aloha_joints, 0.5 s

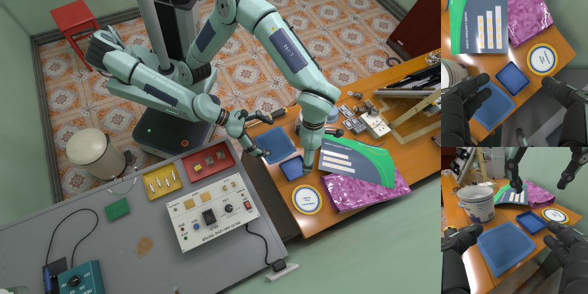R joints -50 68 30 75 39 7 6, 266 616 105, -13 91 -40, 99 14 0, 116, tips 0 -70 177, 15 68 178, -15 68 178. L joints 61 2 6 85 -39 73 115, 307 767 152, 6 25 -97, 99 12 9, 95, tips 0 62 177, 15 -55 178, -15 -56 178. Torso joints 270. Camera 707 594 896, -39 -15 -91, -36 93 0
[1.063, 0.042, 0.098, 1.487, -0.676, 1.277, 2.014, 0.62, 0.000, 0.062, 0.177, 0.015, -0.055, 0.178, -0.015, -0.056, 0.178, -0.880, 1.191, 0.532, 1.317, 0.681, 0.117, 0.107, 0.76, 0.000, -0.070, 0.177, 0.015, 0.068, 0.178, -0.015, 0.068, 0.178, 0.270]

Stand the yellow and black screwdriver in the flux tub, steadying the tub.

[1.134, -0.237, 0.004, 1.779, -0.529, 1.206, 2.090, 0.39, 0.000, 0.047, 0.177, 0.015, -0.034, 0.178, -0.015, -0.034, 0.178, -0.881, 1.189, 0.532, 1.318, 0.682, 0.116, 0.109, 0.77, 0.000, -0.071, 0.177, 0.015, 0.069, 0.178, -0.015, 0.069, 0.178, 0.270]
